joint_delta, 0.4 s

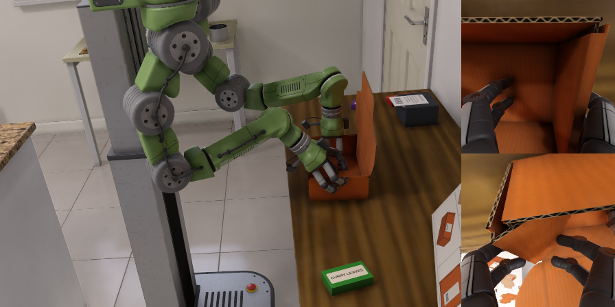R joints -27 -34 29 110 136 78 105, 453 -103 63, 68 -4 -73, 13 99 7, 46, tips 18 -28 131, 18 34 132, -18 28 130, -18 -28 131. L joints -14 -13 44 74 134 130 55, 447 96 16, 0 -3 -100, 5 100 -3, 80, tips 19 48 147, 18 -48 146, -18 -51 147, -18 48 147. Torso joints 731. Base. Camera 294 -1319 849, -10 87 -49, 99 6 -11

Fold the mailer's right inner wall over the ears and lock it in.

R556559562414532693292488t500504499i500492498m500494498r500507498 L481508476491489471539517i500484500m500501500r500501500 T498 B500500500
